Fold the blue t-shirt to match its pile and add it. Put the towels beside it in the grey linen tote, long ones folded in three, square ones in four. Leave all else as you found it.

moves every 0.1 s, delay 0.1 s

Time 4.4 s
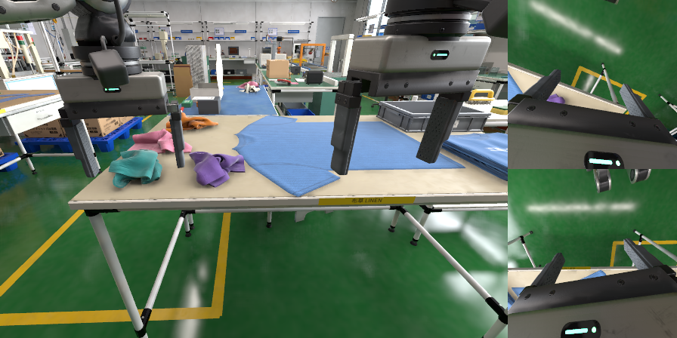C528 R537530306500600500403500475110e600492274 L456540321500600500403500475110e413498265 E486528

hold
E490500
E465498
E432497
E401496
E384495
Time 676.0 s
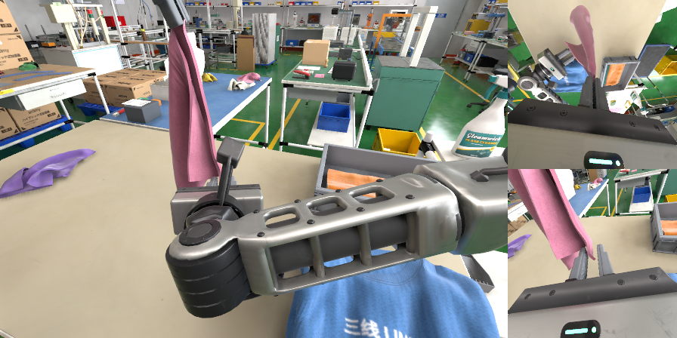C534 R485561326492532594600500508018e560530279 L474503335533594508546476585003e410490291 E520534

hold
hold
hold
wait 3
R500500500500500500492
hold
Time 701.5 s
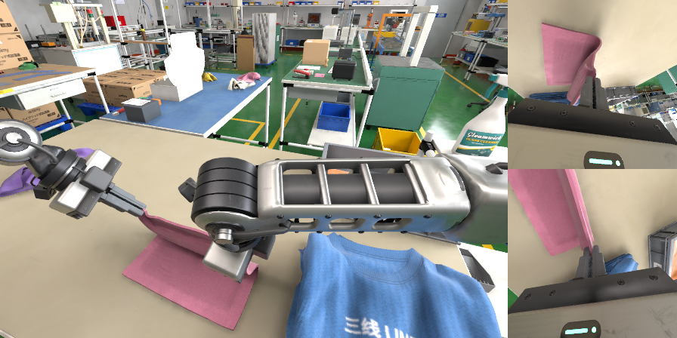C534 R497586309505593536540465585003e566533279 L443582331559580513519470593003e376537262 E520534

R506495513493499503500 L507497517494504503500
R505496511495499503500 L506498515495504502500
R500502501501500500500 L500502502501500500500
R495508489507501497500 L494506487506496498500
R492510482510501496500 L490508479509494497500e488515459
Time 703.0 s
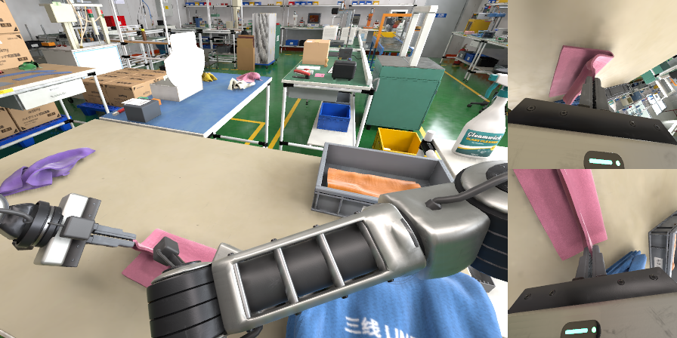C534 R492598298515581557538443573003e552538280 L438596318562570537504451587003e375545232 E520534

R495514490504500498500 L494518490504497499500e505508481
R496513490504501498500 L494519489503498499500
R496512491504501498500 L495517490503498499500
R497508494 L496511493502498499500
hold
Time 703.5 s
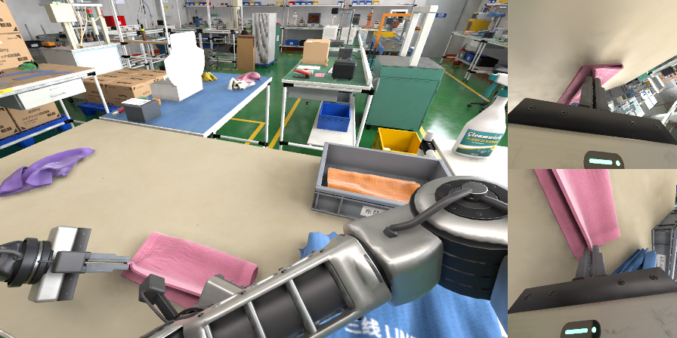C534 R490605293518576562536436568003e545541279 L435605313562565544499445583003e378548223 E520534

hold
hold
hold
R500500500500500500513 L499502500499500501513
hold
hold
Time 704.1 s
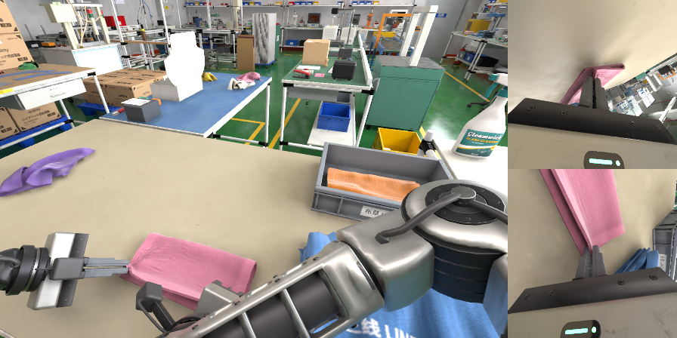C534 R490605293518576562536436568017e545541279 L435605312562565544499444583016e378548223 E520534

hold
hold
hold
R499495497 L498497499
R498486492 L494491496
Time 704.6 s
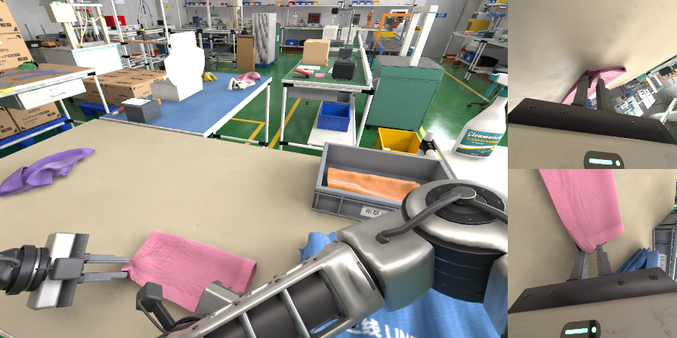C535 R490604292518576562536436568016e545541279 L435605312562565544499445583016e378548223 E520534

R497480488 L491486493500500500503
R496478487 L490485493
R499480491499499501503 L493487495500503503500
R505482496497498503500 L498489498501507508500
R510484501496497504500 L502491501502510512500
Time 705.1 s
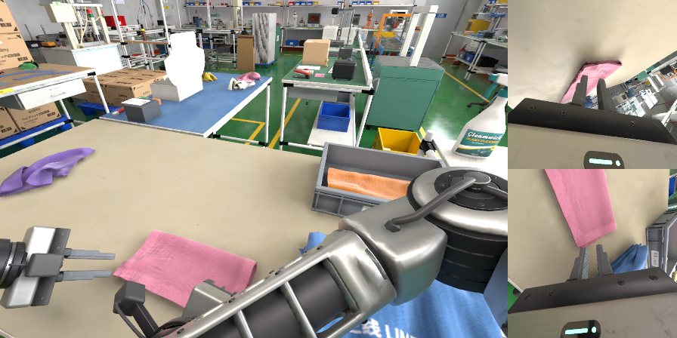C534 R489594288515578561537438570019e547537280 L431598310560568542506444583019e378545219 E520534

R511485503495497504500 L502491501503512513500
R510485503495497505500 L501491501503512513504
R511485502495497505500 L501491501502511513500
R511485502495497505500 L502491501502511513500
R511485502495497504503 L502491501503512513500
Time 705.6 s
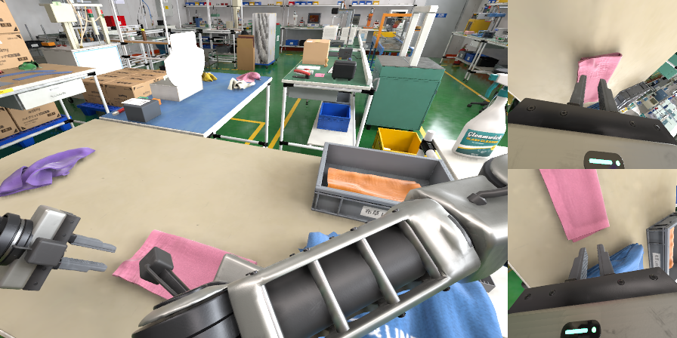C534 R495586289505584554537448577019e561533279 L432593310550580533536446576023e375539227 E520534

R510485502495497504500 L502491501503512514503
R510484503495497505500 L502491501502511514500
R513485503496497506500 L505492501502512512500
R519487504497499506500 L510494501502514510500
R522488505497500506500 L514495501501515509503
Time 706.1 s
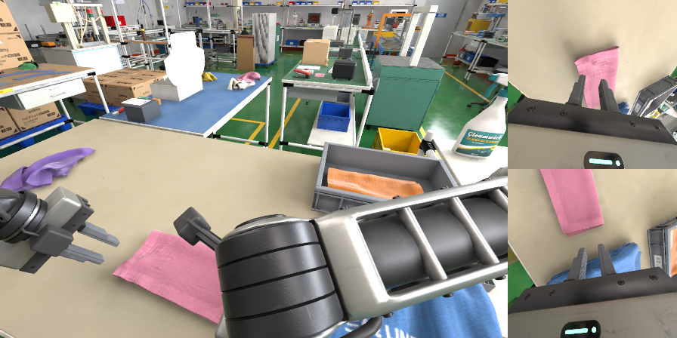C534 R502578290494588548538458582022e577532276 L434589311537589527564455562026e374535236 E520534

R523487506497500507500 L515495501501515509500
R523487506498500507500 L515495501501515509500
R523488505498500507500 L516495500501515509500
R523488505498500506500 L516496501501515508504
R523488506498500506500 L515496501501515508500
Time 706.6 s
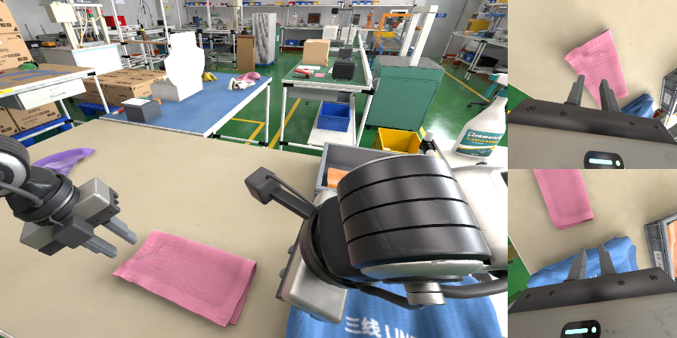C534 R514571293483588544543467584022e595533266 L442586311528594519585466540033e374534252 E520534

R523487506498500507500 L515495501501515509500
R523487506498500507500 L515495501501515509500
R524489506498500507500 L518497500500515509500
R525492507499500509500 L521500499499515508500
R526494508500501510500 L523502498499516508503
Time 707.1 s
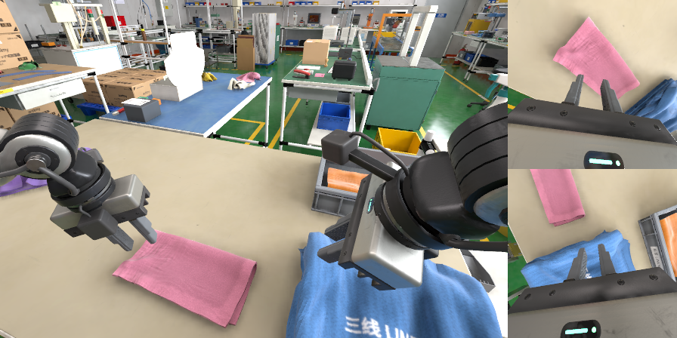C534 R527565296471586541546475585022e610536253 L452585311518598513597481514033e378533270 E520534

R526495508500501510500 L524503497498517508500
R526495508500501510500 L524503497498517507504e522497539
R526495508500501510500 L524503498498516507500
R526494508500501510500 L524503498499516508500
R526495508500500510500 L524504498499517508500
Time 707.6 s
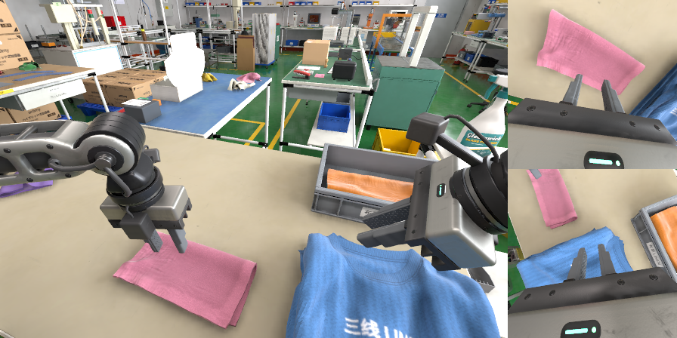C534 R541563301456579542552485584022e620541236 L465587310506600506599495484037e391533291 E520534

R524495507500501509500 L525505497499514507500
R518496505500501507500 L529508493499508506500
R514498504500500506500 L531511491499503505500
R513499504499500506500e501502493 L532512491499502505500e542494527
R514498504499501507500e503505489 L532512491499502505500
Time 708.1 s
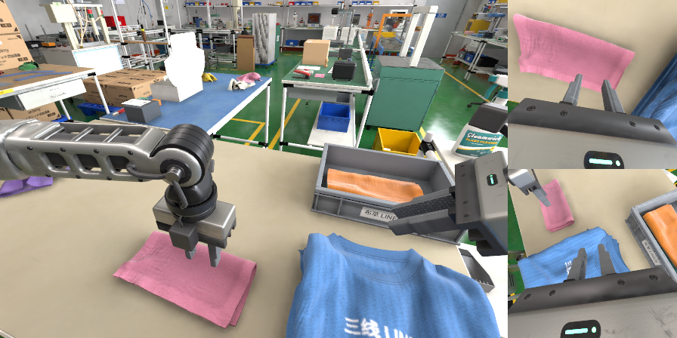C534 R551561303446573541554492584022e623543227 L480591306496600504595505470037e410533308 E520534

R514497503499501507500 L532510491500502505500
R511498502499500505500 L525509492499502503500
R505500501500500502500 L512505496
L502501499500500500500
hold
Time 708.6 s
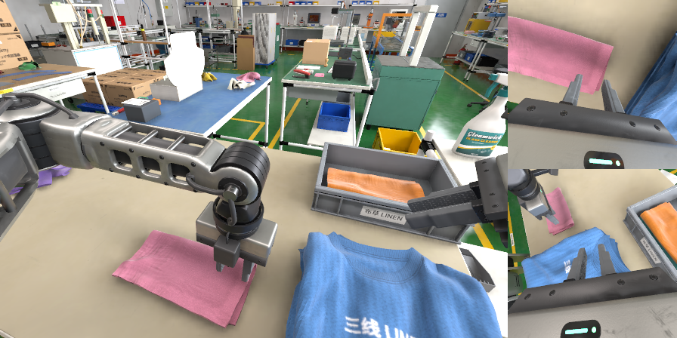C534 R555560304441569541555497584022e624544223 L490594303490599503594510467037e424533314 E520534

R500500500
L501505500500500500503
L503515498501500501500
L505522497501500502504
L505524497501500503500
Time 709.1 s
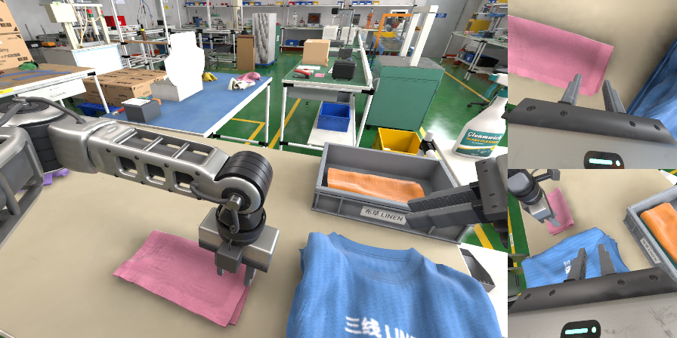C534 R555560304441569541555497584022e624544224 L491600303489599504594512468043e427536315 E520534

L504521497
L502517498
L500514500500500500500
L500513500
L500510500
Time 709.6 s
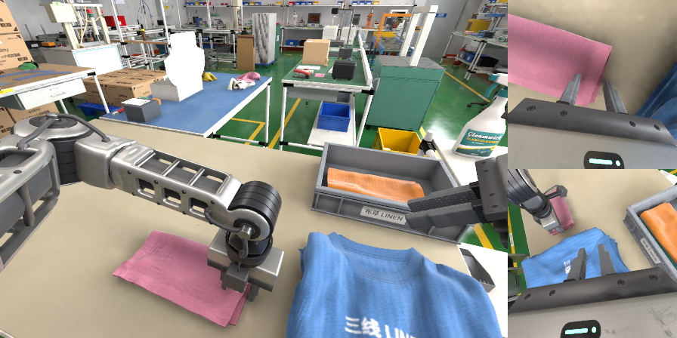C534 R555560304441569541555497584022e624544224 L492609302487599505594514468043e430540315 E520534

hold
hold
hold
L498503501
L497503502500500500493
L495503502
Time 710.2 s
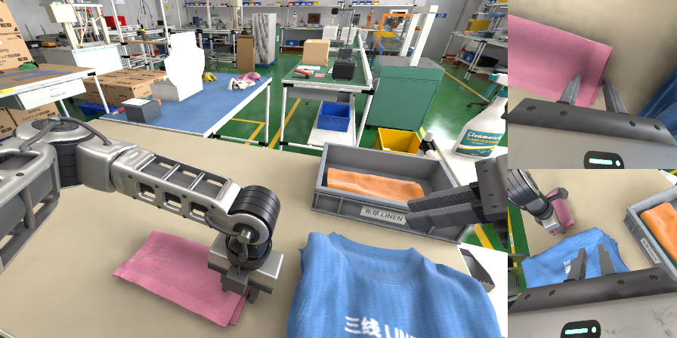C534 R555560305441569541555497584022e624544224 L492610302487599505594513467036e430541315 E520534

L494503502500500501493
L494502502
L495502502500500500493
L495502502
L495503501500500500493
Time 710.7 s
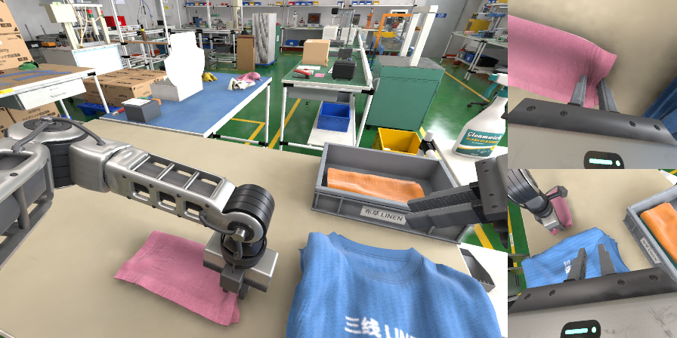C534 R555560305441569541555497584022e624544224 L489610303487599505594514468022e427541315 E520534

L495503502
L494503502500500500492
L495503501500500500492
hold
hold
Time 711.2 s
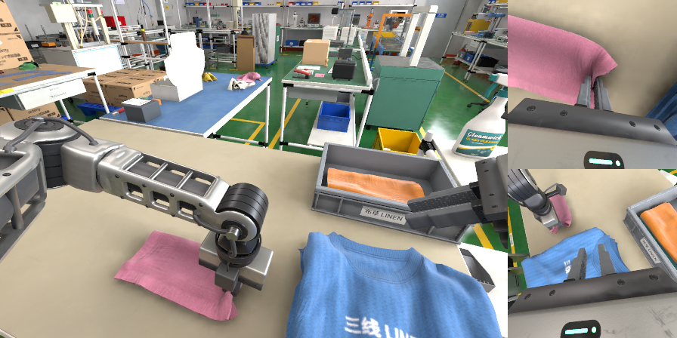C534 R555560305441569541555497584022e624544224 L488609304487599505593514467009e426540314 E520534

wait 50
L496495501499500499500
L493486502
L493480503499500498500
L494479502499500497500
L491481503499500496500
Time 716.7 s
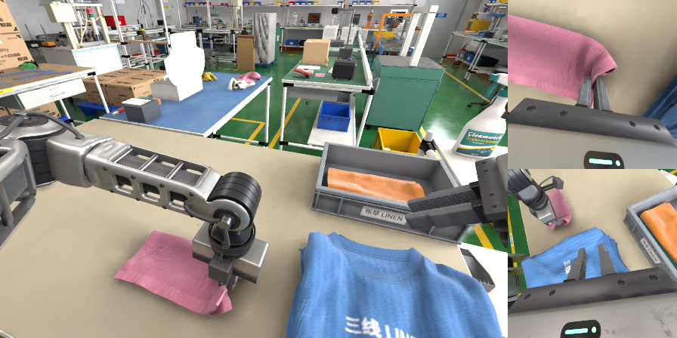C534 R555559304441569541555497584022e624544224 L486603304490599504594511467007e420537313 E520534

L488483504498500496500
L487483505498500496500
L487483505498500496500e477490489
L487484505498500496500
L487485505499500496500
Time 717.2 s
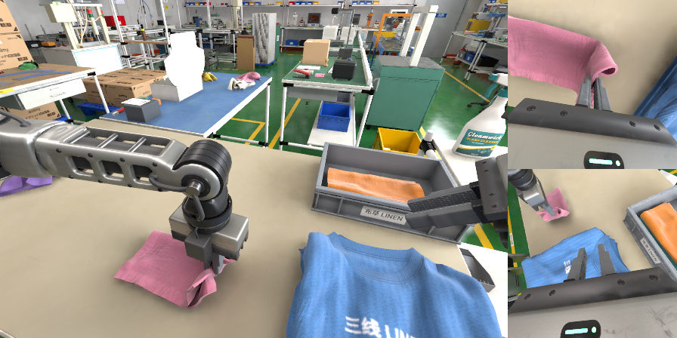C535 R555560304441569541555497584022e624544223 L479594307497600501594503467007e408533306 E520534

L485488506499500496500
L483491507498500495500
L481493507498500495500
L481494507498500495500
L482493507498500495500
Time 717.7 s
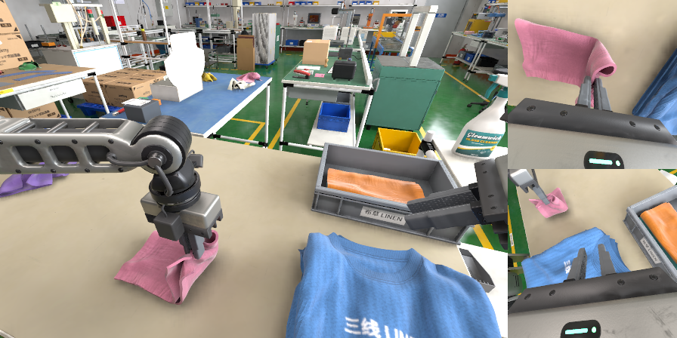C534 R555560304441569541555497584022e624544223 L470589310506600498594494467007e395532296 E520534

L483494506498499496500
L489496504
L496499501500500499500
hold
hold
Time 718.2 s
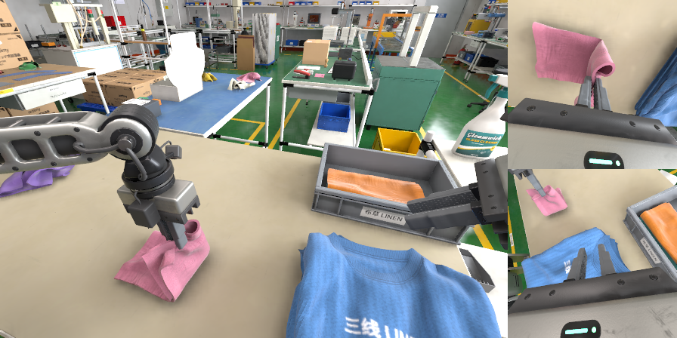C535 R555560304441569541555497584022e624544223 L465587312511599497594488467007e390532291 E520534

hold
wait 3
L493502503499500498500
L486504506498500495500
L482505507498500494500
L482505506498500494500
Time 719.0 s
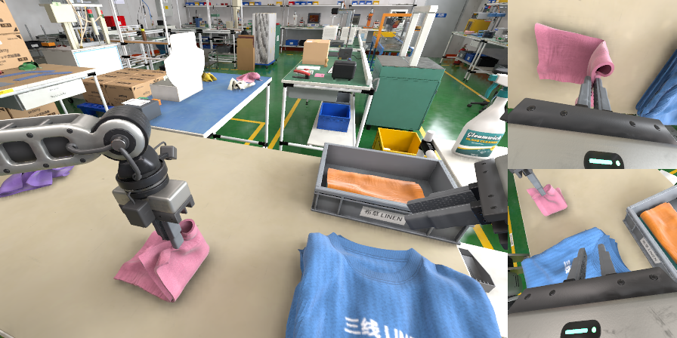C534 R555560304441569541555497584022e624544223 L461588314516599495593484468007e386533285 E520534

L483506506498500494500
L483506507498500495500
L485507506498500495500
L486509505498500494500
L487510504498500493500
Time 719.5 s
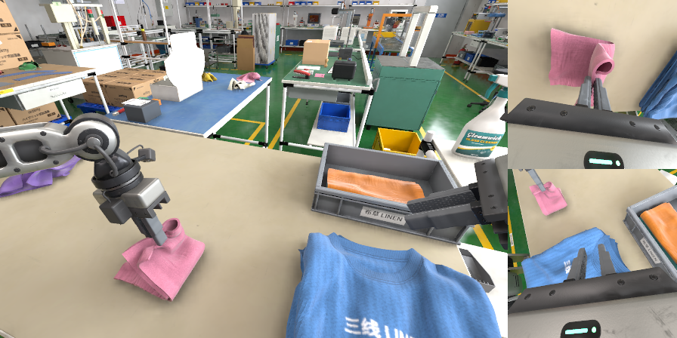C534 R555560304441569541555497584022e624544223 L452591317525596491591473468007e381534277 E520534

L488510504498500493500
L488510504497500494500
L488510505498500494500
L489510504498500495500
L491510503498500495500
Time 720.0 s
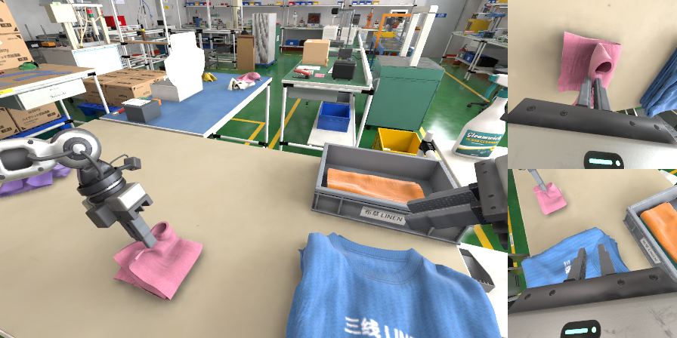C534 R555560304441569541555497584022e624544223 L446597319537592488587461469007e379534272 E520534

L492509503499500496500
L491509503499499496500
L491509503498499496500
L492509503499500496500
L496506502
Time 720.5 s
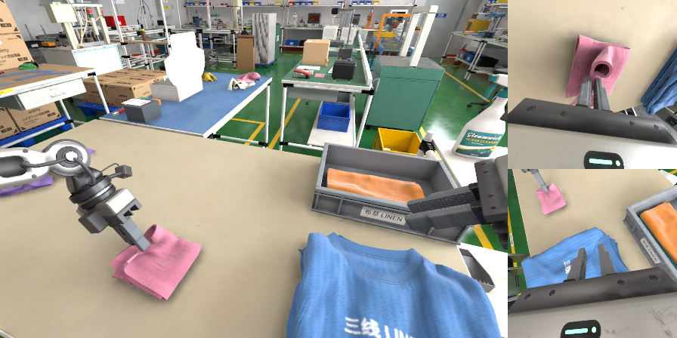C534 R555560304441569541555497584022e624544223 L441602321544589485584454471007e378534271 E520534

L498502500500500499500
hold
L500500500
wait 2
L501500500
hold
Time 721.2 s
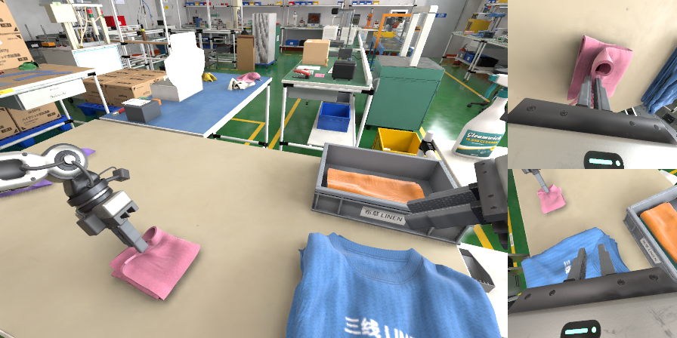C534 R555560304441569541555497584022e624544223 L440603321545588485583452471007e378534271 E520534

L501500500
hold
hold
L499500501499500499506
L498501501498500497519
L497502501498500497500
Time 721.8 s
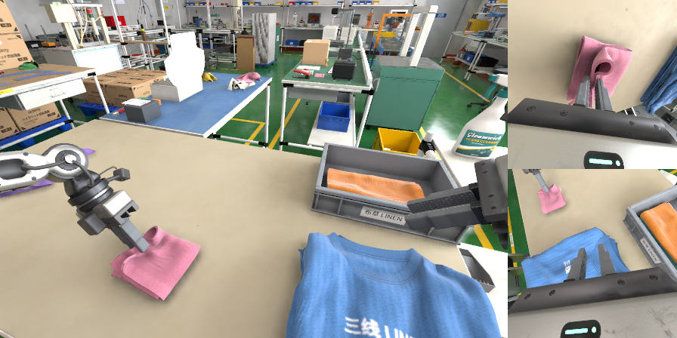C534 R555560304441569541555497584022e624544223 L440603321547587484582451472026e378534271 E520534

L497502501499500497500
hold
L498500500
L493494502
L487488504500500500505
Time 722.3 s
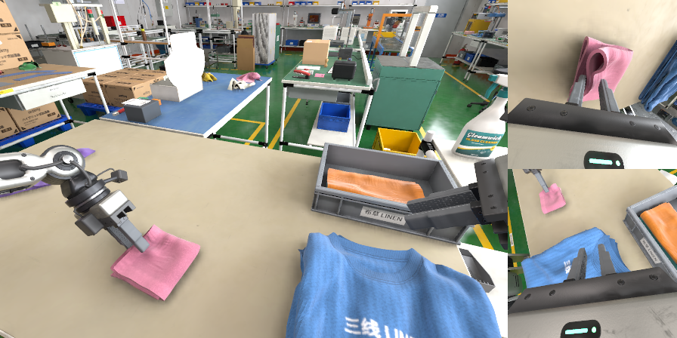C534 R555560304441569541555497584022e624544223 L438602322549585483581448472026e378534270 E520534

L484486505
L486485505500500501503
L493482503502501506500
L500479501504501512504
L504477499505500516500
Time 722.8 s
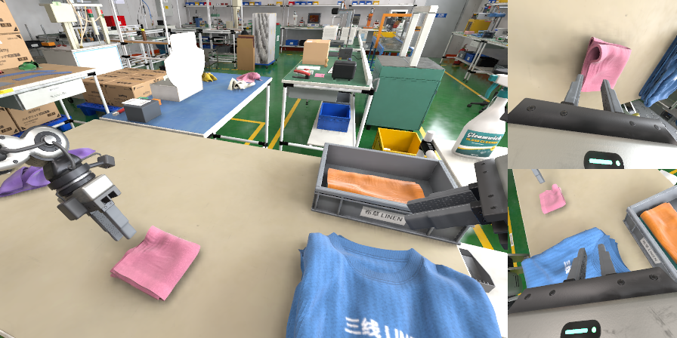C534 R555560304441569541555497584022e624544223 L433593323541590485585456470038e377533268 E520534

L506479498506499516503
L512487495506500514500
L518495493504500512500
L521500492503500511500
L522500492504500511505
